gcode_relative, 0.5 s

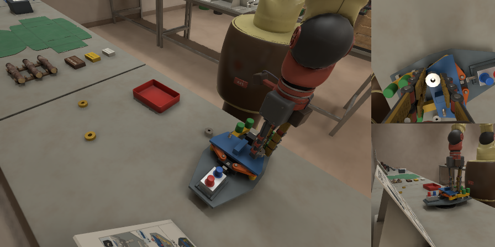R 539 211 118, 0 0 -100, 94 -33 0, 28. Base. Camera 927 225 504, -60 -39 -70, -61 79 8

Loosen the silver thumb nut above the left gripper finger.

G91 G1 X-0.1 Y0.3 Z0.3 A-0.3 B-0.1 C57.3 S17.3
